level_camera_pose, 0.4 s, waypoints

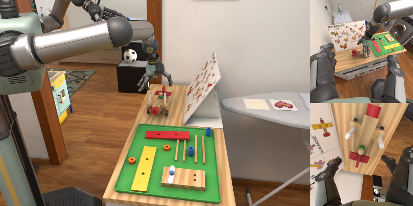R 14 506 1144, 16 96 24, -99 17 -2, 100, tips 0 -61 146, 23 100 132, 0 57 147, -23 102 129. L -213 212 1260, 79 48 -39, -47 6 -88, 126, tips 0 76 145, 23 -74 147, 0 -74 147, -23 -74 147. Base. Camera 659, -1 47 88, 100 1 0
R503627536516596524401517498100t500500500i500500500m500500500r500500500 L447553565579548461453506412126t500500500i500500500m500500500r500500500 B500500500

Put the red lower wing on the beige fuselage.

R497625514525594522415533459074t500510499i500503497m500482494
